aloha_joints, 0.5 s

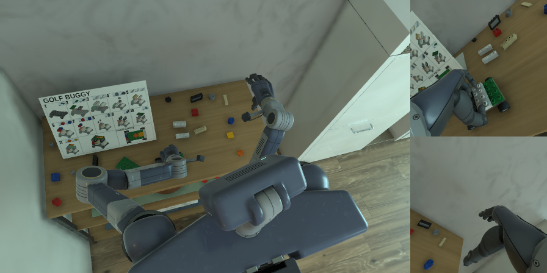R joints -15 28 38 123 3 -82 -23, 521 -300 332, 49 -10 -87, 86 -9 49, 96, tips 15 -12 123, 21 106 124, 4 106 125, -13 107 122, -28 104 102. L joints 25 65 -119 96 19 -67 99, 452 40 49, 0 -1 -100, -100 3 0, 30, tips 15 -16 108, 16 -78 108, 7 -45 62, -10 -43 56, -22 -41 51. Torso joints 619. Base. Camera -48 186 1268, 42 -23 -88, -34 -94 9
[0.431, 1.141, -2.069, 1.679, 0.336, -1.169, 1.723, 0.32, 0.015, -0.016, 0.108, 0.016, -0.078, 0.108, 0.007, -0.045, 0.062, -0.010, -0.043, 0.056, -0.022, -0.041, 0.051, -0.267, 0.496, 0.657, 2.151, 0.047, -1.425, -0.401, 1.00, 0.015, -0.012, 0.123, 0.021, 0.106, 0.124, 0.004, 0.106, 0.125, -0.013, 0.107, 0.122, -0.028, 0.104, 0.102, 0.619, 0.000, 0.000, 0.000]

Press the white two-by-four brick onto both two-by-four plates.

[0.427, 1.145, -2.064, 1.683, 0.338, -1.182, 1.720, 0.31, 0.015, -0.015, 0.109, 0.016, -0.079, 0.109, 0.007, -0.045, 0.062, -0.011, -0.043, 0.055, -0.021, -0.041, 0.051, -0.268, 0.494, 0.658, 2.151, 0.048, -1.423, -0.400, 1.00, 0.015, -0.012, 0.123, 0.021, 0.106, 0.124, 0.004, 0.106, 0.125, -0.013, 0.107, 0.122, -0.028, 0.104, 0.102, 0.619, 0.000, 0.000, 0.000]
